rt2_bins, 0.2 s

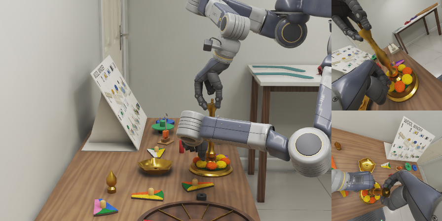R 379 -21 983, -15 18 -97, 64 -73 -24, 24, tips 15 27 124, 24 65 125, 7 67 125, -10 43 56, -22 41 51. L 408 -5 826, -19 -34 -92, 13 92 -36, 0, tips 21 -43 81, 18 -43 123, 6 -44 74, -10 -40 66, -22 -39 60. Base. Camera 716 1360 1330, -14 -96 -25, -99 14 0

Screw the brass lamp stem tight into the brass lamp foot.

0 128 128 129 129 128 89 232 129 132 126 129 126 128 127 126 127 128 128 128 128 128 128 128 128 128 128 128 128 255 128 128 128 128 128 128 128 128 128 128 128 128 128 128 128 128 128 128
